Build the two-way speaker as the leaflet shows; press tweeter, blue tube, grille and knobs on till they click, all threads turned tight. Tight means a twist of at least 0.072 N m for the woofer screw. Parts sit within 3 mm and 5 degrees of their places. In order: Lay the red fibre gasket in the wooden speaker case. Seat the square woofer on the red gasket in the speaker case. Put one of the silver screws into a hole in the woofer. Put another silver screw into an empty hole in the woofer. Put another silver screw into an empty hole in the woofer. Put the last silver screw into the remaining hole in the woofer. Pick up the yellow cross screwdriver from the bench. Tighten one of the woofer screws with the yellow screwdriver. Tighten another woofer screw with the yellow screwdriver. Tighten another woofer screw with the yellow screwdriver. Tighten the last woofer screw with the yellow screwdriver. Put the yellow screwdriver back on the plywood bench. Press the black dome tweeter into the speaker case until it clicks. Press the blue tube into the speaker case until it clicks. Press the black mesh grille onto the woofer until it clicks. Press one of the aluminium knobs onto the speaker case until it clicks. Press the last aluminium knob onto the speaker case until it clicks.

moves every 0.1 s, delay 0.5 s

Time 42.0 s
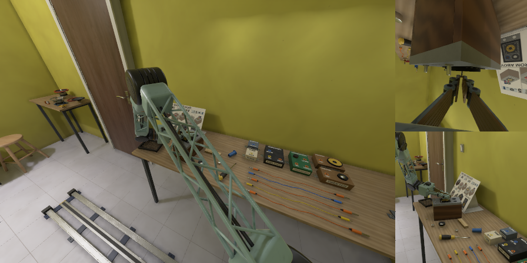C532 R487635452595517525476491597007e452530372 E476532

hold
hold
hold
R500500500500500500511
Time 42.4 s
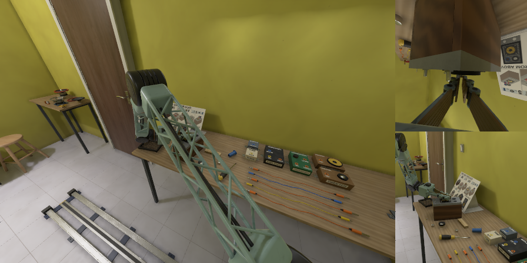C532 R487637452595516525476491597007e452531372 E476532

hold
hold
hold
R500498500
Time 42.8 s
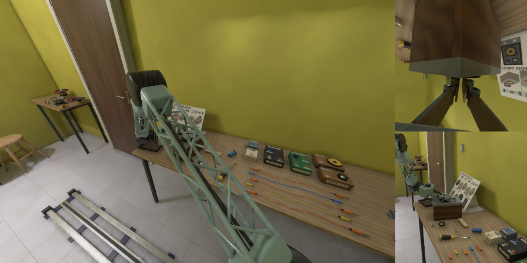C532 R487638452595516525476491597007e452532373 E476532

R500492500
R498487501502501502511
R493485503511504509500
R488485505519507516500
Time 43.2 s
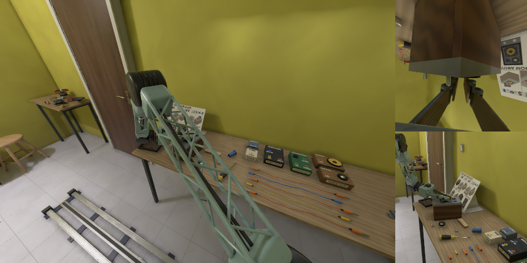C532 R487638452595516525476491597019e452532373 E476532

R484484507523509519500
R483486508524510520500
R482487508525511520500
R482488508524513520500
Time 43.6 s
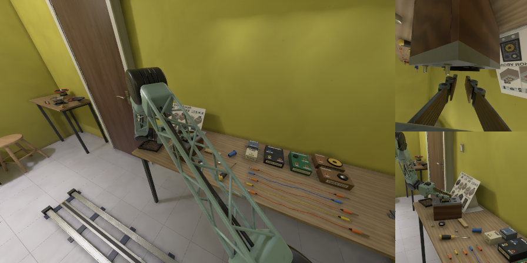C532 R486634452595518524478486597030e452530372 E476532

R481492509523514520500
R481496510523514520500
R480498510522515520500
R480500510521517520500
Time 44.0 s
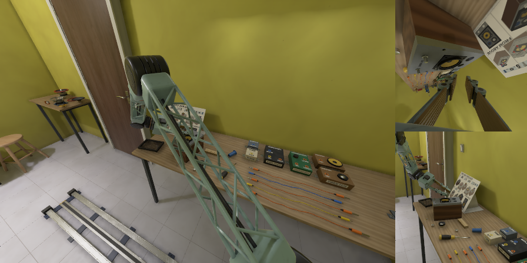C532 R479628455591537521501450586030e456520368 E476532

R480505511520518519500
R479507512520519518500
R480511512519521518500
R481513511518522518500
